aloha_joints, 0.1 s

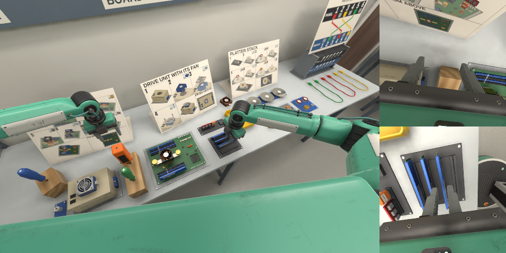R joints 53 53 -79 108 64 -80 -52, 497 -266 923, -2 0 -100, -95 -30 1, 18. L joints 82 57 -103 106 -101 73 -110, 541 312 999, 0 1 -100, 31 -95 -1, 70. Torso joints 800. Base. Camera 128 -9 1581, 58 -7 -81, -13 -99 0
[1.429, 0.990, -1.792, 1.855, -1.756, 1.277, -1.925, 0.63, 0.932, 0.921, -1.379, 1.893, 1.116, -1.393, -0.901, 0.16, 0.800, 0.000, 0.000, 0.000]

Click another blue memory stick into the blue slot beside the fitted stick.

[1.429, 0.990, -1.792, 1.855, -1.756, 1.276, -1.925, 0.63, 0.932, 0.919, -1.380, 1.894, 1.113, -1.394, -0.898, 0.16, 0.800, 0.000, 0.000, 0.000]
